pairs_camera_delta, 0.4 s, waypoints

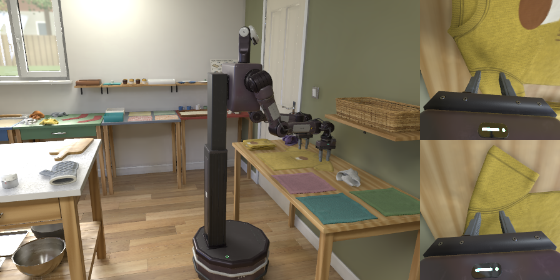R 717 122 1950, 0 96 27, -98 5 -21, 40. L 661 52 2200, -1 96 27, -98 5 -20, 40. Base. Camera 676, 0 -96 -27

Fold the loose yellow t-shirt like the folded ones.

R: position x=+29 y=+17 z=+3 rotation rx=+0.0 ry=+0.1 rz=-0.2 | L: position x=+25 y=+16 z=+12 rotation rx=-0.1 ry=-0.2 rz=-0.2 | base forward=+0 left=+0 turn_left=+0.0
